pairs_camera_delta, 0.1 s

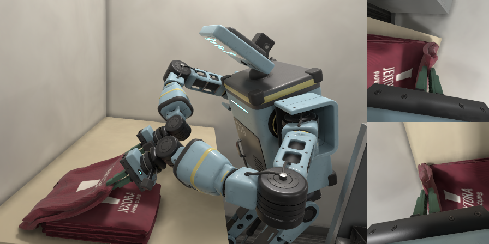R -195 119 983, -86 47 22, 51 83 23, 6. L -208 182 797, -85 48 22, -52 -82 -23, 6. Base. Camera 617, 9 -95 -31

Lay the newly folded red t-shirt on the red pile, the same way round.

R: position x=+15 y=+19 z=+5 rotation rx=-0.1 ry=+0.2 rz=-0.7 grip=-2 | L: position x=+15 y=+19 z=+5 rotation rx=-0.1 ry=+0.2 rz=-0.7 grip=-1 | base forward=+0 left=+0 turn_left=+0.0
